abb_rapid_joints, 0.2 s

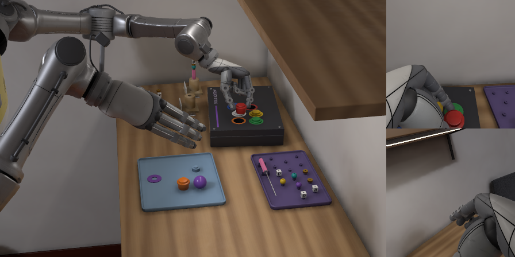R joints 20 77 17 132 -122 88 -72, 534 -350 1123, 60 45 -66, 61 -79 2, 104, tips 9 -10 133, 25 112 135, 7 113 135, -11 113 131. L joints 50 55 -43 82 -118 48 -119, 749 214 873, 12 -52 -85, -96 -27 3, 17, tips 15 -26 134, 16 -71 136, 7 -48 69, -11 -46 61. Torso joints 657. Base. Camera 488 -1433 1680, 6 88 -47, 100 -9 -2
T_ROB_R: MoveAbsJ [20.0,76.8,17.5,132.1,-121.6,87.6,-72.3], vmax, fine, tool0;
T_ROB_R: g_MoveTo 103.7;
T_ROB_R: Set_thumb [8.8,-9.9,133.1];
T_ROB_R: Set_index [24.9,112.2,134.9];
T_ROB_R: Set_middle [6.5,112.7,135.3];
T_ROB_R: Set_ring [-11.4,113.1,131.4];
T_ROB_L: MoveAbsJ [49.8,55.0,-43.3,82.5,-118.1,48.4,-119.4], vmax, fine, tool0;
T_ROB_L: g_MoveTo 17.2;
T_ROB_L: Set_thumb [14.6,-26.3,134.3];
T_ROB_L: Set_index [16.0,-71.2,135.7];
T_ROB_L: Set_middle [6.8,-48.2,68.8];
T_ROB_L: Set_ring [-10.8,-46.3,61.3];
Set_torso [657.4];
Set_base [0.0,0.0,0.0];

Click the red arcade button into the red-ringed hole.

T_ROB_L: MoveAbsJ [49.9,56.3,-42.7,79.5,-120.3,48.8,-115.6], vmax, fine, tool0;
T_ROB_L: g_MoveTo 1.7;
T_ROB_L: Set_thumb [14.5,-36.1,132.3];
T_ROB_L: Set_index [17.2,-62.3,133.5];
T_ROB_L: Set_middle [6.8,-48.3,68.7];
T_ROB_L: Set_ring [-10.8,-45.8,61.3];
Set_base [0.0,-0.1,0.0];
